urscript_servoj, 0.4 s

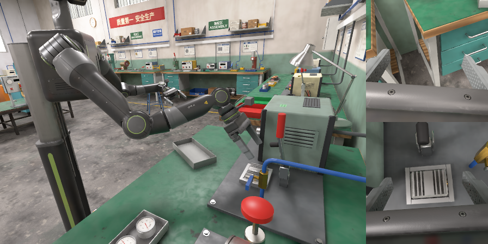R joints 36 25 69 -3 -78 44, 690 -463 117, 44 -44 -78, -71 -71 0, 106. L joints 18 39 69 104 -71 85, 587 334 117, 45 -81 -37, -89 -39 -21, 110. Torso joints 789. Camera 337 -1002 445, 19 92 -34, 97 -22 -6
servoj([0.6328, 0.4411, 1.2043, -0.0477, -1.3588, 0.7693]) # right
rq_move(9) # right
servoj([0.3179, 0.6761, 1.2066, 1.8141, -1.2474, 1.4911]) # left
rq_move(0) # left
set_torso([0.789])

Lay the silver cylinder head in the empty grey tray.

servoj([0.6144, 0.4109, 1.0924, -0.0325, -1.2711, 0.7812]) # right
servoj([0.3173, 0.6758, 1.2077, 1.8139, -1.2468, 1.4914]) # left
